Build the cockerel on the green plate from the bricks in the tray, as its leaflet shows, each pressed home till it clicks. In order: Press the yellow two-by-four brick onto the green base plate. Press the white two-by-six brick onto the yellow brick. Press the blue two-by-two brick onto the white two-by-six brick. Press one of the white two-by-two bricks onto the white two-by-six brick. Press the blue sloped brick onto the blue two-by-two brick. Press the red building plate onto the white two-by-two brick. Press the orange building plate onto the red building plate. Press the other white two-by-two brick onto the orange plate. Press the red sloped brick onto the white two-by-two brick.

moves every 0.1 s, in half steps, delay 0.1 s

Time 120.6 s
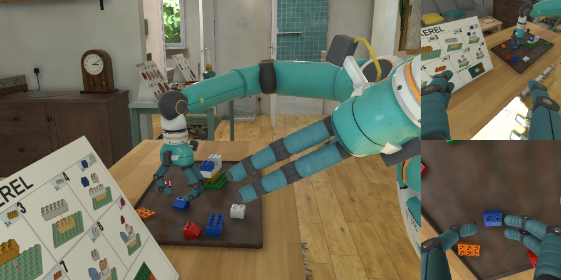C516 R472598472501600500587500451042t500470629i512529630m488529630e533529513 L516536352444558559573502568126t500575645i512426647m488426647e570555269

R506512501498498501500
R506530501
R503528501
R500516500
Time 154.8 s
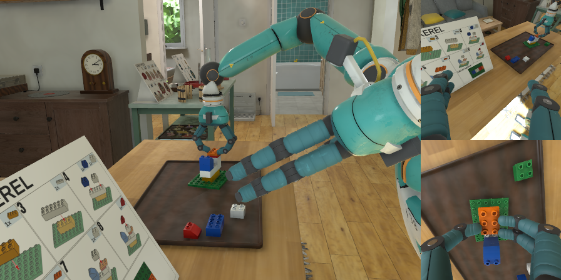C516 R495586524500600499594500466025t500477630i512519630m488519631e563497522 L516536352443558559573502568126t500575645i512426647m488426647e570554269

R500500500t500498500i500502500m500502500
R500498500t500497500i500504500m500504500
R500494500t500495500i500506500m500506500
R499480498t500494500i500508500m500509500e508500502
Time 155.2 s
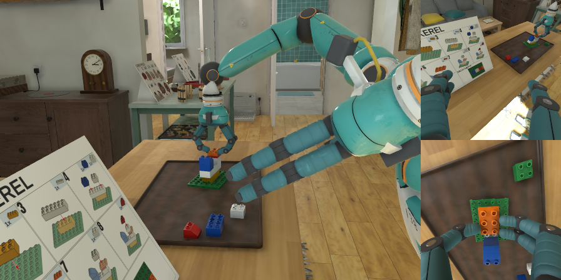C516 R495585524500600499594500466030t500474630i512521630m488521631e563497522 L516536352443558559573502568126t500575645i512426647m488426647e570554269

R502468492m500507500
R506470467500498500500t500498500
R511478439500496500500i500502500
R515492417502496499500
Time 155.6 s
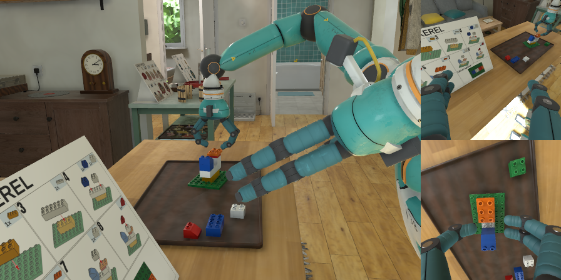C516 R496580520500600499594500467042t500469629i512528630m488529631e565495522 L516536353443558559573502568126t500575645i512426647m488426647e570555269

R517502405500496500500
R518510400500494500500
R518514400500494500500
R517518401499494498500
